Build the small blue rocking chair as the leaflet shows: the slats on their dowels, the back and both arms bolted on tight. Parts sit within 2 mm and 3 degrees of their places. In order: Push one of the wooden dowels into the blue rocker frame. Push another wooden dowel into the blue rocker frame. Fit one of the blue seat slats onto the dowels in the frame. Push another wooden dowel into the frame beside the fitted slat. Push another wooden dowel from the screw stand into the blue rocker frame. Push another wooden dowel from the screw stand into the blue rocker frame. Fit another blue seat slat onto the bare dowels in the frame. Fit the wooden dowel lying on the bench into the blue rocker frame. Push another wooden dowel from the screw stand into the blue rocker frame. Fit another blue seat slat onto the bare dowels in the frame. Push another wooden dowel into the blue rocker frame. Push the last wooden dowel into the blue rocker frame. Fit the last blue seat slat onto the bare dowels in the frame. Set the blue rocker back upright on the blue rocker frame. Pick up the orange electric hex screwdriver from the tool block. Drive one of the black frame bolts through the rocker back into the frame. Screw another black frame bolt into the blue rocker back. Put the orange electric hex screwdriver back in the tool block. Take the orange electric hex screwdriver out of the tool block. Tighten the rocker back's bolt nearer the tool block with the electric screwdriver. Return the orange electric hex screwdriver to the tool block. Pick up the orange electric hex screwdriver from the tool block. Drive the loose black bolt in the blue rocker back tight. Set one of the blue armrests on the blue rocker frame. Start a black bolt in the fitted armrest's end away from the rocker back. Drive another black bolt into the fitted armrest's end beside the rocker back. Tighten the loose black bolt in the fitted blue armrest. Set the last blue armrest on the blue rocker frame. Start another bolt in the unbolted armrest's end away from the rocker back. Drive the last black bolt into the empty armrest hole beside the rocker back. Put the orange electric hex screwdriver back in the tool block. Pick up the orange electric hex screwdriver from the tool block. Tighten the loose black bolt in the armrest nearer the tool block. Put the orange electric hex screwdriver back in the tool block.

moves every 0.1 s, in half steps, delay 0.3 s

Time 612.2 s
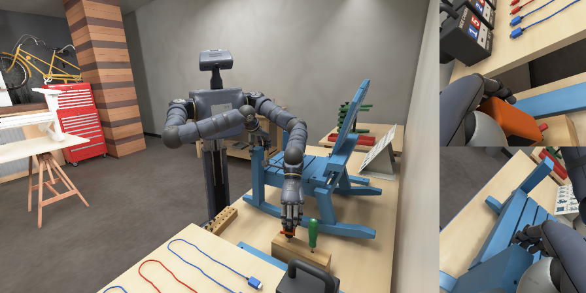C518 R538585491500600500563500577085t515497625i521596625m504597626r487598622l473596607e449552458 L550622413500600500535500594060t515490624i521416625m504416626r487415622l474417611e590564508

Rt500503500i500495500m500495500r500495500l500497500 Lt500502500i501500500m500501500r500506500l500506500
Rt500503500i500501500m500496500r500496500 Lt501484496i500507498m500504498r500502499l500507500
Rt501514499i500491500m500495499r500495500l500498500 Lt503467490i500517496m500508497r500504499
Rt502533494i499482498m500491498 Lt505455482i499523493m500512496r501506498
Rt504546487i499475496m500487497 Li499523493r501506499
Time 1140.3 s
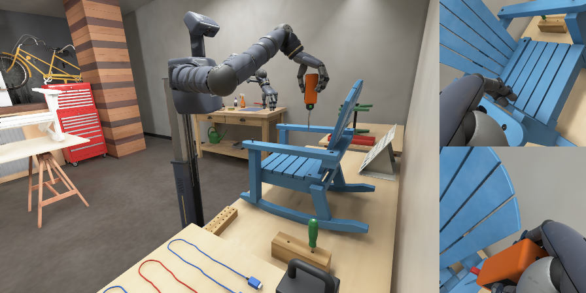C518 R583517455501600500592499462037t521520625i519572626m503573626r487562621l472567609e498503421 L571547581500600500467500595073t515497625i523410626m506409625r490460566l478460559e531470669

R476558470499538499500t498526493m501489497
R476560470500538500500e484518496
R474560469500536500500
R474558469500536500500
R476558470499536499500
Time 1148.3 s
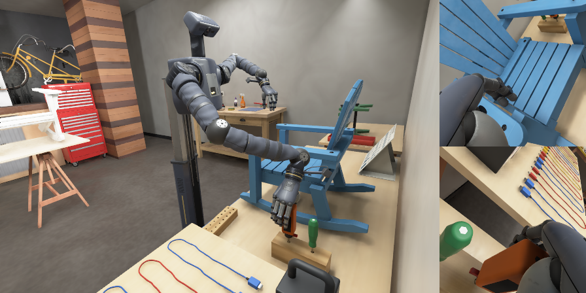C518 R551623412495600501437498422064t515507625i521586626m504586625r487586622l472589609e495545438 L571547581500600500467500595073t515497625i523410626m506409625r490460566l478460559e531470669

R497402497l500499500
R499388499
R499386499
R500400500e497454469
R501424499e503444469
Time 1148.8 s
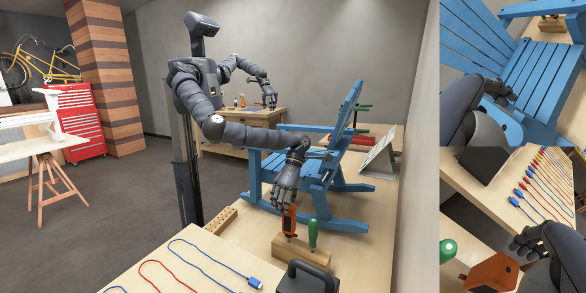C518 R551602412495600501437498422064t515507625i521586626m504586625r487586622l472588609e491538430 L571547581500600500467500595073t515497625i523410626m506409625r490460566l478460559e531470669

R501452499e506452477
R500480500e504476490
hold
hold
hold
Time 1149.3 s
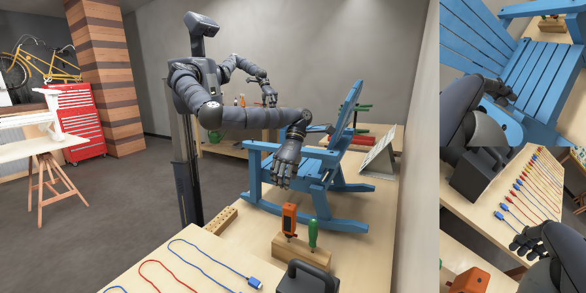C518 R551585412495600501437498422064t515507625i521586626m504586625r487586622l472588609e491528424 L571547581500600500467500595073t515497625i523410626m506409625r490460566l478460559e531470669

hold
R500500500500490500500
R500502500500478500500
R497502500503468500500
R499502501503464500500
R499504501500462500500
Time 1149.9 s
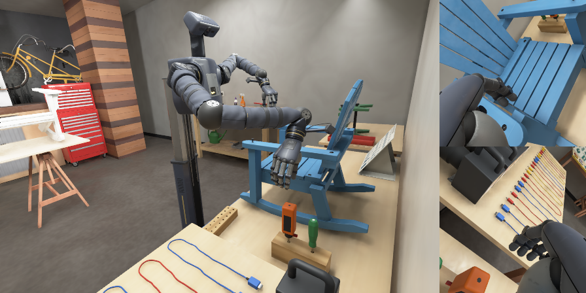C518 R551585412494600501443498418064t515507625i521586626m504586625r487586622l472588609e490527423 L571547581500600500467500595073t515497625i523410626m506409625r490460566l478460559e531470669

R499504501500462500500
R500504500501462499500
R499504499501462499500
R497502500501462499500
R499502501501462499500e470482484
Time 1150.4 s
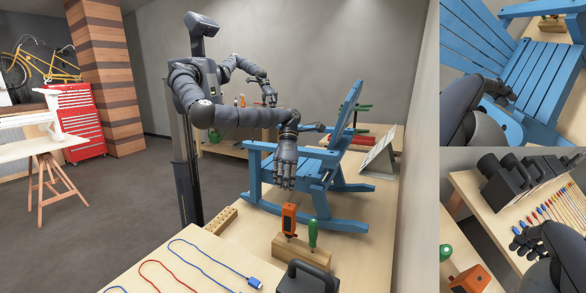C518 R551586413494600500475499403064t515507625i521586626m504586625r487586622l472588609e483526420 L571547581500600500467500595073t515497625i523410626m506409625r490460566l478460559e531470669

R500504500500462500500
R500502500501462501500
R499502501503462500500
R499502501501462499500
R499504501501462499500
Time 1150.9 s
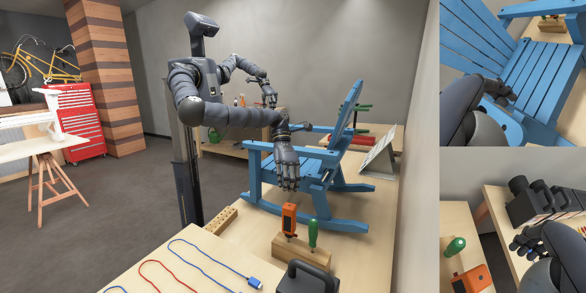C518 R551587413494600499510500400064t515507625i521586626m504586625r487586622l472588609e475522416 L571547581500600500467500595073t515497625i523410626m506409625r490460566l478460559e531470669

R499504501501462499500
R500504500501462499500
R499502499500462500500
R500502500500462500500
R499502501501462499500
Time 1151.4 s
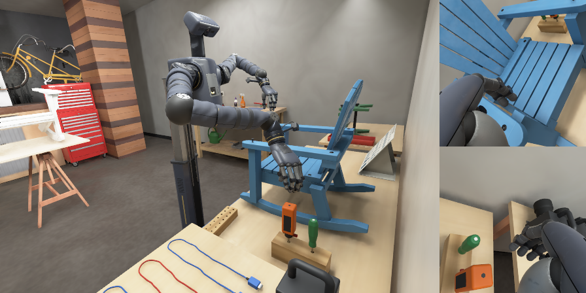C518 R551588413495600499544501410064t515507625i521586626m504586625r487586622l472588609e466519414 L571547581500600500467500595073t515497625i523410626m506409625r490460566l478460559e531470669

R499504501503462500500
R499504499503462500500
R500504500501462499500e477480494
R499504499501462499500
R500502500501462499500
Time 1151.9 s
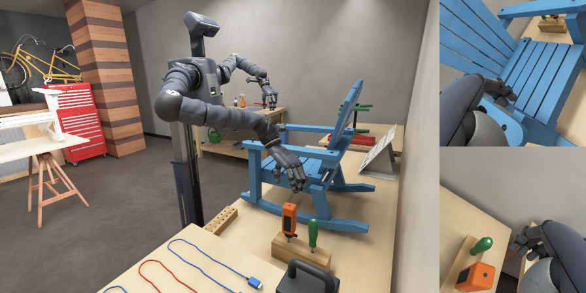C518 R551589413496600498572502431064t515507625i521586626m504586625r487586622l472588609e459516413 L571547581500600500467500595073t515497625i523410626m506409625r490460566l478460559e531470669

R499502501501462499500
R499502501501462499500
R499502499500462500500
R500502500500462500500
R501502501501462499500
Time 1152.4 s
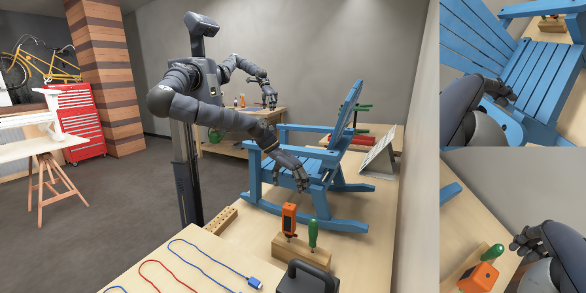C518 R551590413497600498592502461064t515507625i521586626m504586625r487586622l472588609e455512412 L571547581500600500467500595073t515497625i523410626m506409625r490460566l478460559e531470669

R499504499503462500500
R499504499503462500500
R499502501500462500500
R499504501500462500500
R500502500501462499500
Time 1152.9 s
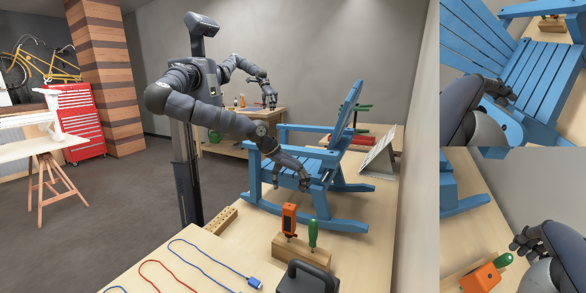C518 R551590413498600499600502494064t515507625i521586626m504586625r487586622l472588609e454510412 L571547581500600500467500595073t515497625i523410626m506409625r490460566l478460559e531470669

R500502500501460499500
R500504503500460500500
R500504503501460501500
R499504501503460500500
R499504501501462499500
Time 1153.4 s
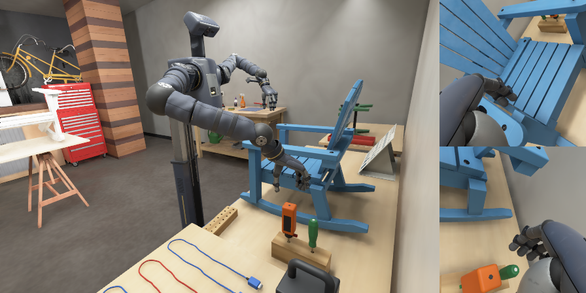C518 R551591413499600498596501529064t515507625i521586626m504586625r487586622l472588609e456512412 L571547581500600500467500595073t515497625i523410626m506409625r490460566l478460559e531470669

R497504500500462500500
R500502500500462500500e528508503
R500504500501460499500
R500504500501460499500
R499510501500462500500
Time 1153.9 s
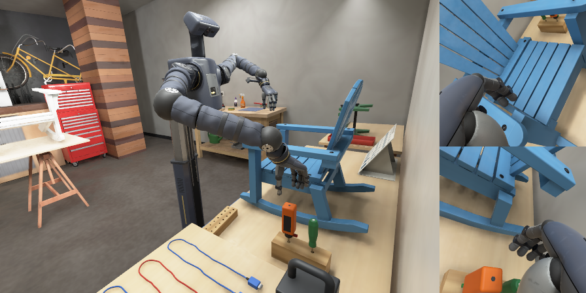C518 R550592413499600499580501560064t515507625i521586626m504586625r487586622l472588609e462515413 L571547581500600500467500595073t515497625i523410626m506409625r490460566l478460559e531470669

R500518500500466500500
R500532500500478500500
R500544500
R497532500
R497512500
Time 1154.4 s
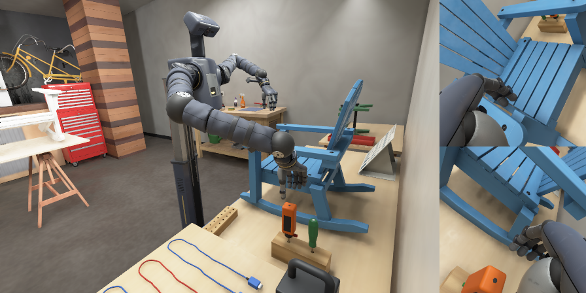C518 R550596414500600500557500582064t515507625i521586626m504586625r487586622l472588609e470520415 L571547581500600500467500595073t515497625i523410626m506409625r490460566l478460559e531470669

R499500499500500500500
R500500500
hold
R500502500
R500520500
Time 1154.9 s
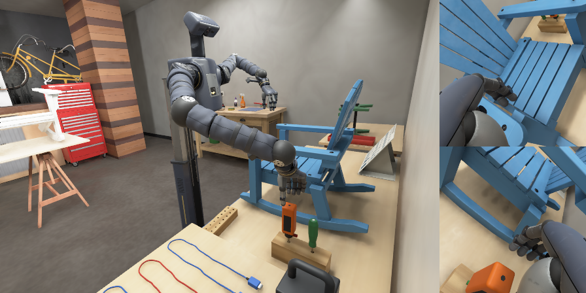C518 R550601414500600500557500582064t515507625i521586626m504586625r487586622l472588609e472522416 L571547581500600500467500595073t515497625i523410626m506409625r490460566l478460559e531470669

R499540499
R500552500500498500500
R500552500e523522514
R499554501
R500552500
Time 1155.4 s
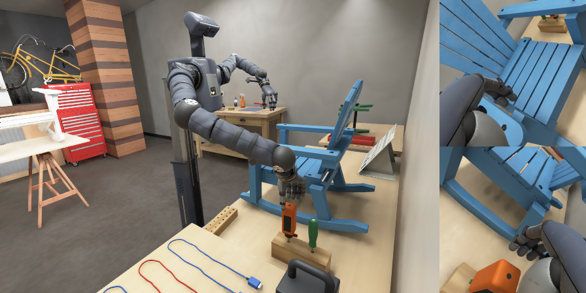C518 R550608413500600500556500583064t515507625i521586626m504586625r487586622l472588609e474526418 L571547581500600500467500595073t515497625i523410626m506409625r490460566l478460559e531470669

R500550500
R500542500
R500524500
hold
hold
